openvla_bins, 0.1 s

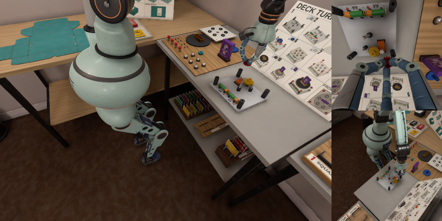R 343 -208 653, 0 63 77, 13 -77 63, 10, tips 0 -11 146, 13 7 146, -12 6 146. Base. Camera 1278, 2 -64 -77

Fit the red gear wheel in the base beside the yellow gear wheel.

132 145 122 128 125 123 0 128 128 128 128 128 128 128 128 128 128 128 128
